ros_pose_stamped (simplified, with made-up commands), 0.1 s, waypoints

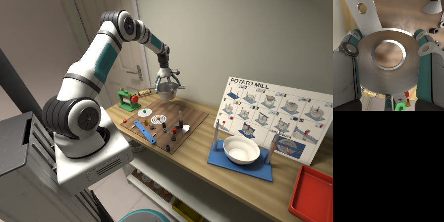R 628 360 1195, 1 1 -100, -87 50 0, 158, tips 0 -93 144, 89 -29 145, 54 74 145, -54 74 145, -88 -29 145. Base. Camera 96 -456 1650, 44 70 -56, 81 -58 -10
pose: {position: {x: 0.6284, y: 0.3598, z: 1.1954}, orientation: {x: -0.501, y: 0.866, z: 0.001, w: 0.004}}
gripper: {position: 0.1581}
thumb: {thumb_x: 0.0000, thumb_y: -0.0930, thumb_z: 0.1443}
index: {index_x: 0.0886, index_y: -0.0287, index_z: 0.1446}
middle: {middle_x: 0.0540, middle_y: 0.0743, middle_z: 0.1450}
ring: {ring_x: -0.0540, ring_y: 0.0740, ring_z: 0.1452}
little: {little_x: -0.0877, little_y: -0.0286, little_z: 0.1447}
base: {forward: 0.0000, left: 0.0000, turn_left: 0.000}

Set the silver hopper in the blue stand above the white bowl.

pose: {position: {x: 0.6283, y: 0.2886, z: 1.2289}, orientation: {x: -0.510, y: 0.860, z: -0.002, w: 0.001}}
gripper: {position: 0.1537}
thumb: {thumb_x: -0.0010, thumb_y: -0.0757, thumb_z: 0.1501}
index: {index_x: 0.0617, index_y: -0.0202, index_z: 0.1516}
middle: {middle_x: 0.0382, middle_y: 0.0532, middle_z: 0.1520}
ring: {ring_x: -0.0380, ring_y: 0.0510, ring_z: 0.1523}
little: {little_x: -0.0601, little_y: -0.0199, little_z: 0.1516}
base: {forward: 0.0007, left: -0.0003, turn_left: 0.001}
